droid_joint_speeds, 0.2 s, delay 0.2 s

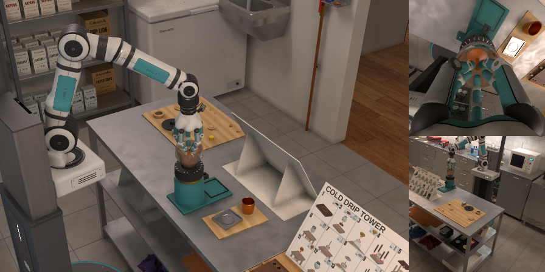R joints 33 8 113 0 59 92, 443 -248 1046, 0 0 -100, -57 -82 0, 20, tips 0 -18 147, 17 -6 147, 11 15 146, -10 15 147, -17 -6 147. Torso joints 662. Base. Camera -558 -1546 2146, 54 65 -54, 77 -63 1

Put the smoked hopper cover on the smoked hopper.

[-0.36, -0.04, -0.07, 0.00, 0.12, 0.36, 0.75, 0.000, -0.035, 0.000, 0.035, -0.011, 0.000, 0.021, 0.025, 0.000, -0.019, 0.025, 0.000, -0.035, -0.011, 0.000, 0.000, 0.000, 0.000, 0.00]
